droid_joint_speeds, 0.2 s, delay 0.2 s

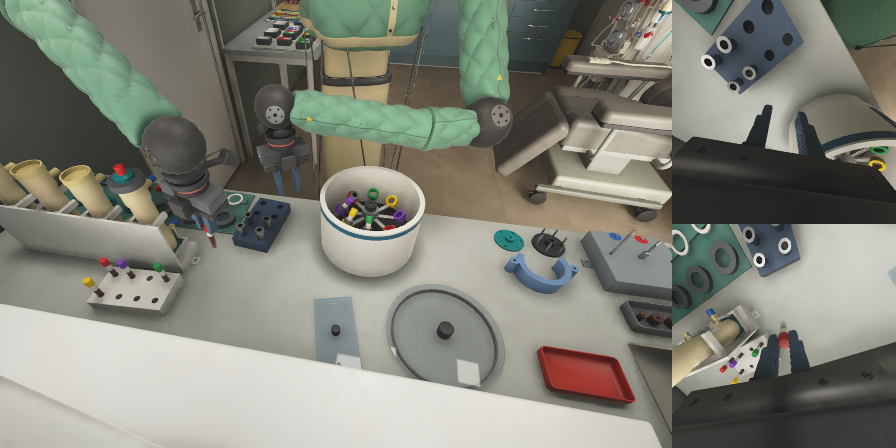R joints 82 62 -109 105 -99 76 -104, 673 -422 964, -14 -8 -99, 50 85 -14, 15. L joints 46 3 -81 101 43 -103 108, 517 -259 924, 6 3 -100, -32 95 1, 33. Torso joints 882. Base. Camera 1141 -198 1429, -69 7 -72, 9 100 1

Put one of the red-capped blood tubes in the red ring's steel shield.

[0.08, -0.30, 0.00, 0.19, 0.17, 0.31, 0.46, 1.00, -0.03, -0.28, -0.22, -0.43, -0.36, 0.08, 0.30, 0.70, -0.006, 0.000, 0.000, 0.00]
